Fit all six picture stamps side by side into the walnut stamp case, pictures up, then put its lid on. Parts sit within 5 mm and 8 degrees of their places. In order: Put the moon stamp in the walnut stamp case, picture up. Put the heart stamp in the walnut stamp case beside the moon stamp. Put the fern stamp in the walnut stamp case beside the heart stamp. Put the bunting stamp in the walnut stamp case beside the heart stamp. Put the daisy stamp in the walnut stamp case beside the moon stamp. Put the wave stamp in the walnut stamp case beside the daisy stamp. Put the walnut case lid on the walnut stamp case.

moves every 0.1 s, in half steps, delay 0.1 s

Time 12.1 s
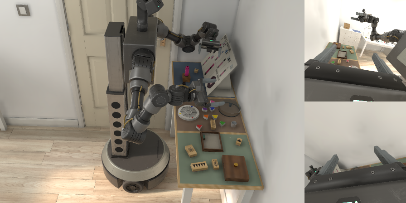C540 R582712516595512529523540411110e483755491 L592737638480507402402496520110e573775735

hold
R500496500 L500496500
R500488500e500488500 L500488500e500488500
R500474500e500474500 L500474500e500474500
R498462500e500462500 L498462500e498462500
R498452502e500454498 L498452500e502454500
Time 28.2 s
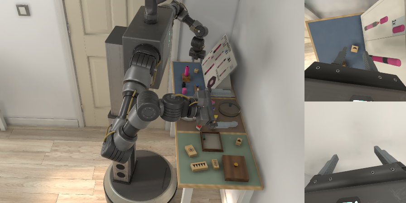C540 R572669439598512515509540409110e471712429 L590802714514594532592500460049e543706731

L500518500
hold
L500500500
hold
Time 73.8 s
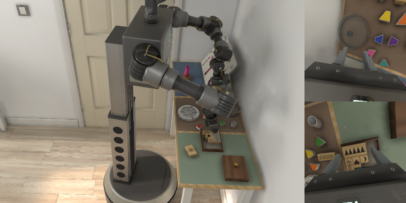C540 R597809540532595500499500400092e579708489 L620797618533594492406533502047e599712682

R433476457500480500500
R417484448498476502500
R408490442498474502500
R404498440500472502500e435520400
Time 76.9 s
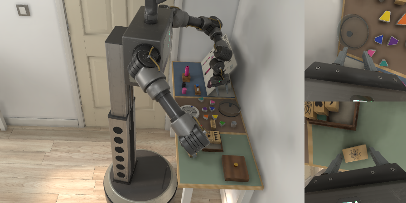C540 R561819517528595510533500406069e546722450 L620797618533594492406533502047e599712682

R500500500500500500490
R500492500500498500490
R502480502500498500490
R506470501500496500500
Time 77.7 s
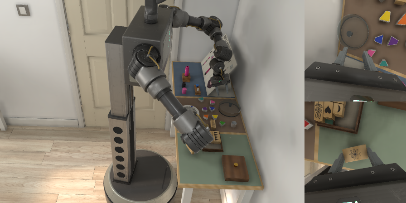C540 R563811518528595513542500409068e550714449 L620797618533594492406533502047e599712682

R534482510500462502500
R538492509500458500500
R541498511500458500500
R539498511500460500500
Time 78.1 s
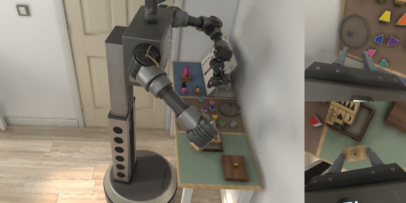C540 R569808520523595518562500421068e553710450 L620797618533594492406533502047e599712682

R539498511500460500500
R538496509500460500500
R536496510500460500500e528478519
R538498509500458500500
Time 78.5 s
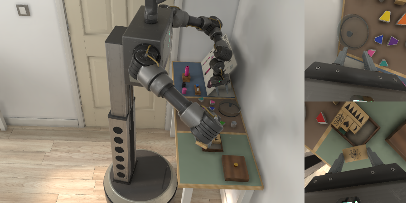C540 R578807522516596525583500445068e559706453 L620797618533594492406533502047e599712682

R538500509502458500500
R541500511502458500500
R543502511500460500500
R543504511500462500500
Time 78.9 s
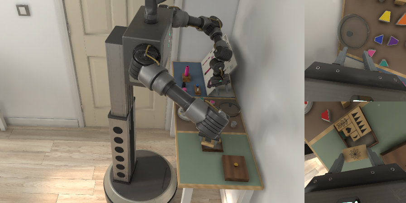C540 R585807524509595529595501468068e563703457 L620797618533594492406533502047e599712682

R540506509500468500500
R532506508500474498500
R525506506500480498500
R517504503500488500500
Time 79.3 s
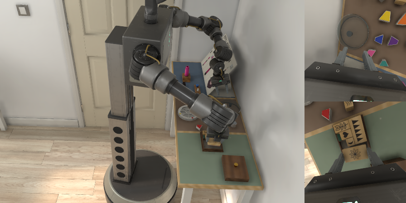C540 R593808526502595530600500491068e568702464 L620797618533594492406533502047e599712682

hold
hold
hold
hold
R500504500500500498500
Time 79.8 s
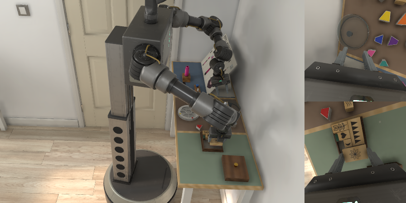C540 R595809527501595530600500497068e570702466 L620797618533594492406533502047e599712682

R500508500
R500512498
R500512500500500498500
R500512500
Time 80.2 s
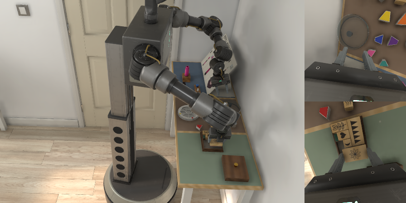C540 R595810526501595530600500497068e570703466 L620797618533594492406533502047e599712682

R500512500
R500512500
R500512500
R500512500
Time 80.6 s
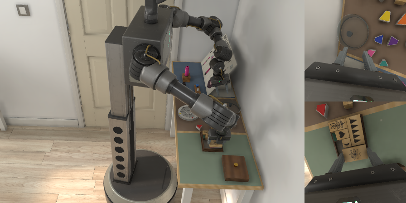C540 R595813526502595530600499497068e569705467 L620797618533594492406533502047e599712682

R498512500
R498512500
R500510500
R502510500
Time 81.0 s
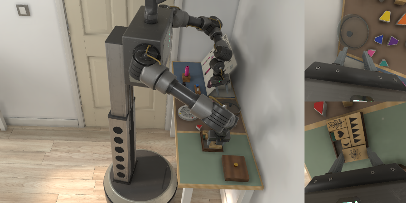C540 R595816526502595530600499497068e569707467 L620797618533594492406533502047e599712682

hold
hold
hold
R498500500500500500510
R498500500500500500507
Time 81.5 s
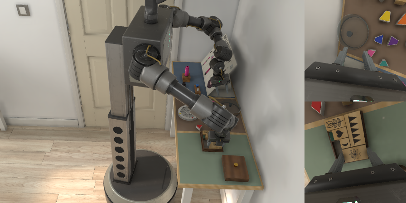C540 R596817526502595530600499497068e569708468 L620797618533594492406533502047e599712682

hold
R500500500
R500498500
R500492500
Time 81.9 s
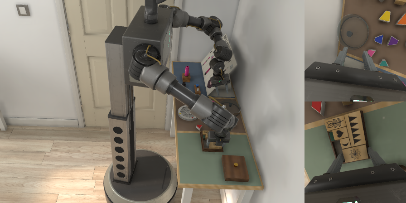C540 R595817526502595530600499497075e569708468 L620797618533594492406533502047e599712682

R500484500
R500474500
R500466502500502500500
R501464506500506500500
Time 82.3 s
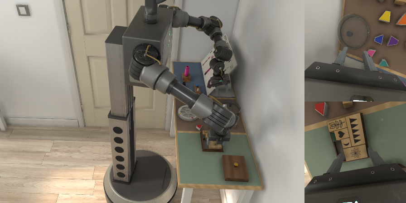C540 R595813526502595530600499497075e569706467 L620797618533594492406533502047e599712682

R500466510500512500516
R501470516500518500500
R502478522500524502500e505490503
R503486528502530502500e505498507
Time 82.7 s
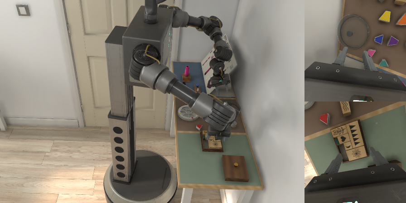C540 R596807529505595530599499487090e569702465 L620797618533594492406533502047e599712682

R502494532502536500500
R502496534502538500500
R501496536502538500500
R502496534500538500500
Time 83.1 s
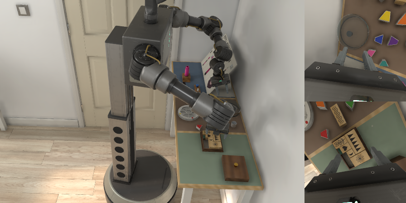C540 R596805535512595529593499463091e570703467 L620797618533594492406533502047e599712682

R502498534500538500500
R502496534502538500500
R500496535502538498500
R502496532500540498500
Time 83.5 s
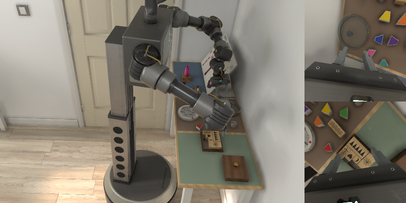C540 R597804542520595525579500439091e572707471 L620797618533594492406533502047e599712682

R502498532500538500500
R502496532502538500500
R502496532502538498500
R502496532500538498500
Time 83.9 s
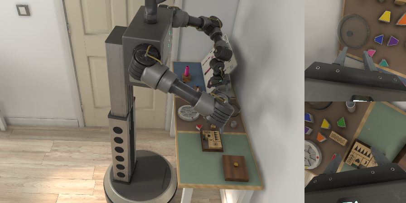C540 R597804549526594520560500420091e574710478 L620797618533594492406533502047e599712682

R500498535500538498500
R502498532500538500500
R502498532500540500500
R500498535500540498500
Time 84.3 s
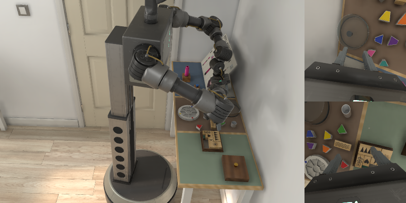C540 R597803555531594512536500407091e576713488 L620797618533594492406533502047e599712682

R499502537500538498500
R499504539500538498500
R499506539500538498500
R499506537500532498500e507506570
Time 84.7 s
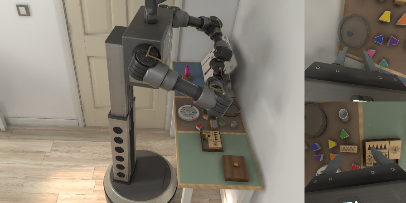C540 R597804563534594503510500401091e578717501 L620797618533594492406533502047e599712682

R500506533500526500500e508494564
R500506524500520500500e507490550
R499504516500514500500e504492536
hold
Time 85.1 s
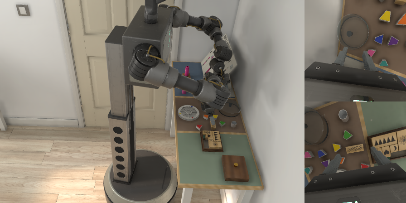C540 R597805569534594497492500400091e579717513 L620797618533594492406533502047e599712682

hold
hold
R500500500
hold
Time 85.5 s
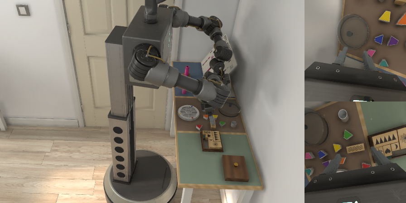C540 R597805569535594497491500400091e579717516 L620797618533594492406533502047e599712682

R500506500
R500516500
R500528500500502500500
R498536500
R498542500
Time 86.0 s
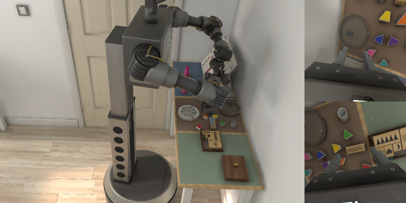C540 R597808570534594496490500400091e579718516 L620797618533594492406533502047e599712682

R498542500
R498534500
R500524500
R500514500
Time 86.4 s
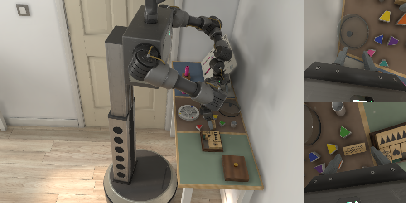C540 R597817570534594496490500401091e576724517 L620797618533594492406533502047e599712682

hold
hold
hold
R500498500502500498460
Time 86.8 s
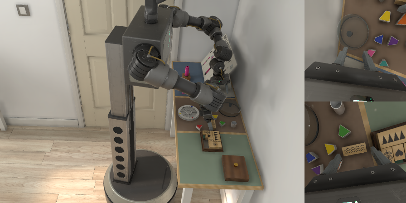C540 R597818570534594496490500400091e576724517 L620797618533594492406533502047e599712682

R500500500500500500460
R500500500500500500460
R500500500500500500460
R498500500500500500460
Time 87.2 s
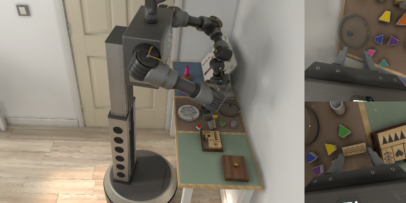C540 R597818570535594497490500400068e576724517 L620797618533594492406533502047e599712682

R500500500500500500490
R500496500500500500490
R500482498500500500490
R497468494
R493458485
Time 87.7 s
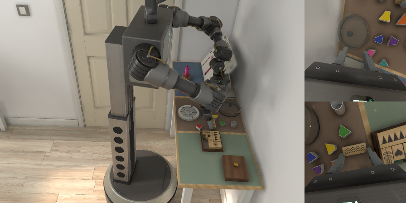C540 R597817570535594497490500400068e576724516 L620797618533594492406533502047e599712682

R488456470500498500500
R481454453e512470455
R474458436500496500500e517452448
R467470421e512454435
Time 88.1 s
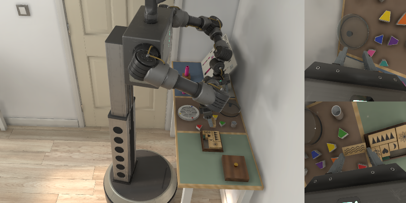C540 R594807563535594498491501400068e579716507 L620797618533594492406533502047e599712682

R461486408498496500500e499472417
R457502400498496502500e482492404
R460510406500496502500e469506398
R465514417500496500500e460518404
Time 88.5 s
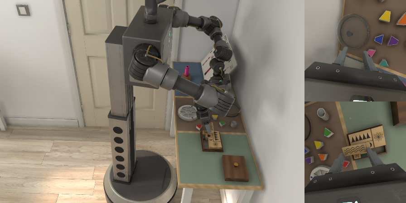C540 R587804547535594498494500400068e578713494 L620797618533594492406533502047e599712682

R471516432500496500500e461516420
R479518451e469510441
R486516468
R493508485
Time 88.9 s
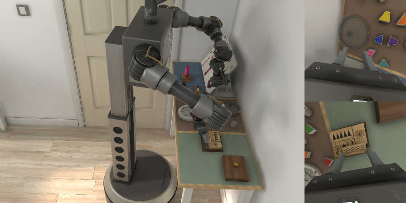C540 R581808532535594499496500400068e571715477 L620797618533594492406533502047e599712682

hold
hold
hold
R500502502
R500508502
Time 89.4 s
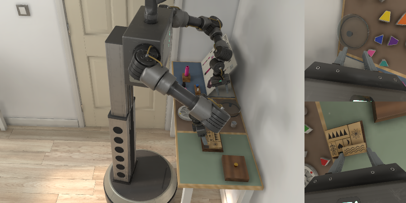C540 R581809530535594499496500400068e570716475 L620797618533594492406533502047e599712682

R498512500
R498512500
R500512500
R500512500
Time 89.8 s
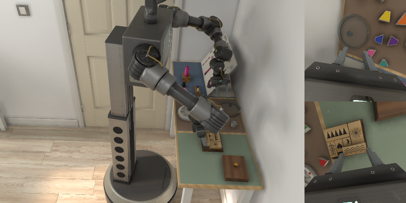C540 R580811530535594499496500400068e569717475 L620797618533594492406533502047e599712682

R500512498500498500500
R500512500
R500512500
R500512500
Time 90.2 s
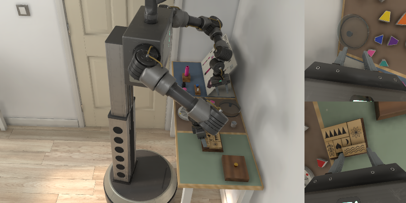C540 R581814530535594499497500400068e568719474 L620797618533594492406533502047e599712682

R500510500
R500510500
R500510500
R500510498
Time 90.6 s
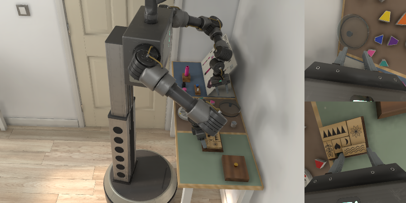C540 R581816530535594499497500400068e567720474 L620797618533594492406533502047e599712682

hold
hold
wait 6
R500500502500500500510
R500500502500500500508
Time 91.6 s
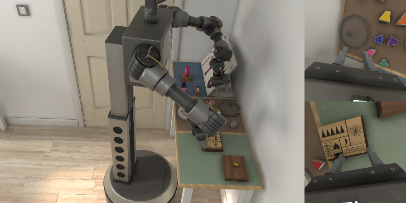C540 R581817530535594499497500400068e567721474 L620797618533594492406533502047e599712682

hold
hold
R498496500
R498490498
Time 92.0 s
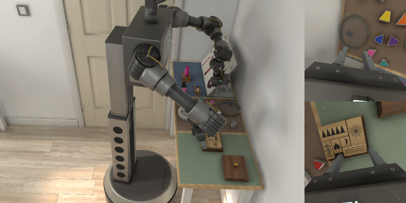C540 R581817530535594499497500400076e567721474 L620797618533594492406533502047e599712682

R500480498
R502472498
R504466497500504502470
R505462495498510502500
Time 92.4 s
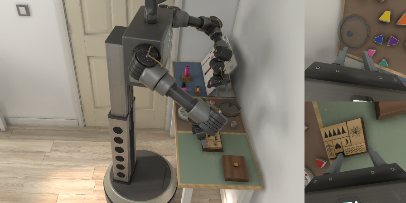C540 R581813530535594499497500400076e568719474 L620797618533594492406533502047e599712682

R506464491499516504500
R508472486501522506500
R511480482502528510500
R514488477502534510500
